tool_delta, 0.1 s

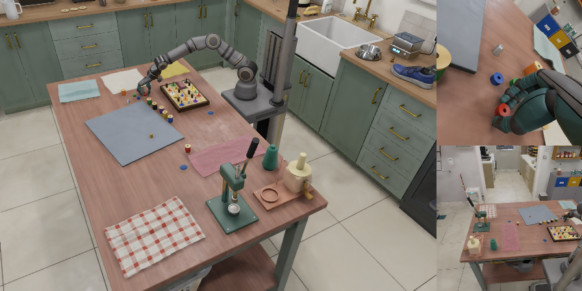R -392 1071 1700, 0 100 0, -99 0 -12, 20, tips 12 23 105, 20 56 105, 5 56 105. Base. Camera 1084, 2 65 76, 100 -4 0

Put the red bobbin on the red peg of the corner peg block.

R500500501500500500497t501504498i500498500m500498500
